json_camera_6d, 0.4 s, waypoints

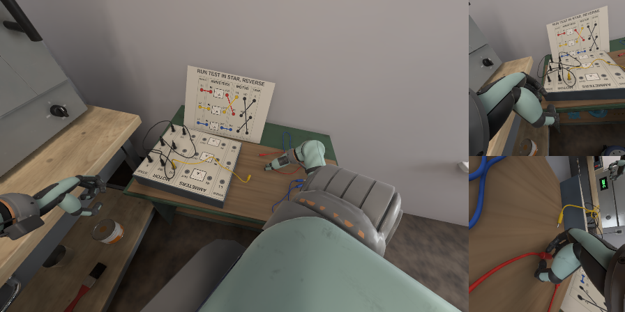R 169 55 739, -24 25 94, -93 22 -30, 11, tips 14 23 90, 15 56 92, 6 36 59. L -304 100 365, 35 48 80, 24 78 -57, 11, tips 14 -22 90, 14 -57 92, 6 -36 62. Base. Head -46 46. Camera 607, 11 -61 -79
{"right": {"position": [0.169, 0.055, 0.739], "rotation": [0.278, 0.944, -0.180, -0.929, 0.217, -0.300], "gripper": 0.011, "thumb": [0.014, 0.023, 0.090], "index": [0.015, 0.056, 0.092], "middle": [0.006, 0.036, 0.059]}, "left": {"position": [-0.304, 0.100, 0.365], "rotation": [0.903, -0.397, -0.162, 0.242, 0.783, -0.573], "gripper": 0.011, "thumb": [0.014, -0.022, 0.090], "index": [0.014, -0.057, 0.092], "middle": [0.006, -0.036, 0.062]}, "base": [0.000, 0.000, 0.000], "head": [-0.810, 0.802]}

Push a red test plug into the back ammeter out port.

{"right": {"position": [0.177, 0.029, 0.701], "rotation": [0.385, 0.922, 0.038, -0.836, 0.366, -0.409], "gripper": 0.011, "thumb": [0.014, 0.022, 0.090], "index": [0.014, 0.057, 0.091], "middle": [0.006, 0.037, 0.062]}, "left": {"position": [-0.304, 0.100, 0.365], "rotation": [0.903, -0.398, -0.162, 0.242, 0.783, -0.574], "gripper": 0.012, "thumb": [0.014, -0.022, 0.090], "index": [0.014, -0.056, 0.091], "middle": [0.006, -0.037, 0.063]}, "base": [0.000, 0.000, 0.000], "head": [-0.808, 0.801]}
